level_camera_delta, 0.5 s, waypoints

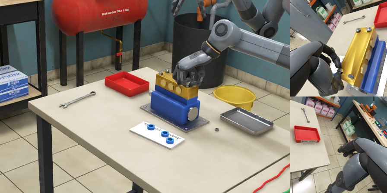R 207 525 1914, 0 100 0, -100 0 3, 96, tips 17 -13 122, 29 106 123, 6 107 125, -18 107 121. L 174 645 1459, 1 100 0, 100 -1 8, 1, tips 15 -33 107, 25 -57 109, 6 -44 67, -13 -41 60. Base. Camera 787, 2 43 90, 100 -5 0

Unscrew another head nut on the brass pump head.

R500500500 L501500500500484501508t501505500i501494500m500500504r500501502 B500500500
